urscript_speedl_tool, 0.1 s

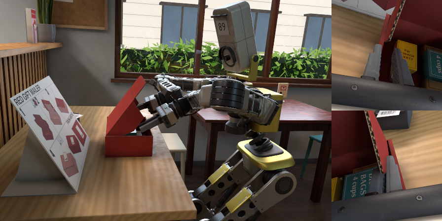R -136 311 1190, -92 37 -12, -11 4 99, 2. L -66 314 972, -86 48 -18, -22 -3 97, 18. Base. Camera 424, 1 25 97, 100 -5 0

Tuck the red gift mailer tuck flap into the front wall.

speedl(in_tool([0.000, 0.000, 0.000, 0.00, 0.00, 0.00]), a=5) # right
rq_move(255) # right
speedl(in_tool([-0.019, -0.031, -0.053, -0.01, -0.59, 0.11]), a=5) # left
rq_move(213) # left
set_base([0.000, 0.000, 0.00])
